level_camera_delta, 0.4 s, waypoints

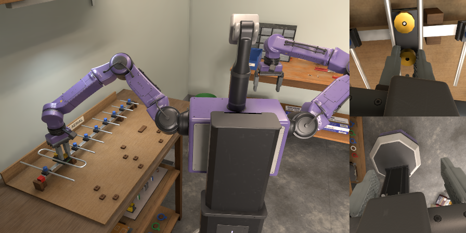R 427 559 1168, 0 100 0, 100 0 -7, 94. L -490 762 935, 0 100 -1, 62 0 78, 23. Base. Camera 859, 0 52 85, 100 1 0

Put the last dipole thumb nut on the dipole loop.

R500500500 L500504500500500500478
